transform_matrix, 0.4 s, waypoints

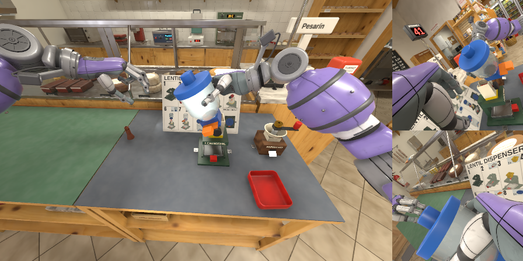R 523 -8 321, -40 84 -37, 91 32 -25, 96, tips 14 -8 124, 20 105 124, 4 101 125, -13 102 122. L 544 175 320, 19 -43 -88, -36 80 -47, 43, tips 15 -18 124, 24 -76 126, 7 -76 125, -10 -41 66. Base. Head 0 41. Camera 178 0 497, 75 0 -66, 0 -100 0
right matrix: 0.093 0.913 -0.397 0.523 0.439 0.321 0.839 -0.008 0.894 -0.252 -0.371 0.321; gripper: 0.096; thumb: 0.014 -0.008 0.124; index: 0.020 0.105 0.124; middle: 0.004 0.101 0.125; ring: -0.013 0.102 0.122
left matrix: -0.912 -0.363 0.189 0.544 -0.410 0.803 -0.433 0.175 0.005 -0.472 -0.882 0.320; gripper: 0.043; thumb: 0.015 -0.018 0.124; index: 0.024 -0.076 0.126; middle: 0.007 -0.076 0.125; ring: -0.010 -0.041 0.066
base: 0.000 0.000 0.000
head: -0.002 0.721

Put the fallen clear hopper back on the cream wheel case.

right matrix: 0.118 0.869 -0.480 0.572 0.176 0.457 0.872 -0.052 0.977 -0.187 -0.100 0.342; gripper: 0.081; thumb: 0.014 0.015 0.127; index: 0.020 0.094 0.127; middle: 0.004 0.092 0.126; ring: -0.012 0.094 0.123
left matrix: -0.912 -0.363 0.189 0.543 -0.410 0.803 -0.432 0.175 0.005 -0.472 -0.882 0.320; gripper: 0.044; thumb: 0.015 -0.017 0.124; ring: -0.010 -0.041 0.065
